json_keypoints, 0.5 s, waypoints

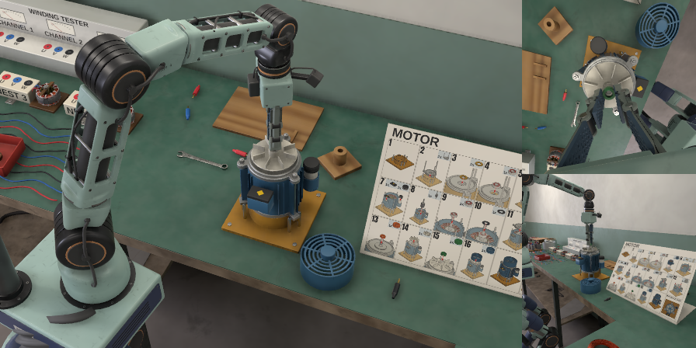R 443 -169 249, 0 1 -100, -79 -62 0, 21. Camera -557 -752 1358, 58 36 -73, 51 -86 -2
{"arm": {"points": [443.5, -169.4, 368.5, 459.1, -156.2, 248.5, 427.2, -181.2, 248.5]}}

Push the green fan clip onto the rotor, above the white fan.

{"arm": {"points": [443.6, -169.1, 354.0, 456.2, -158.4, 234.1, 430.6, -178.4, 234.0]}}
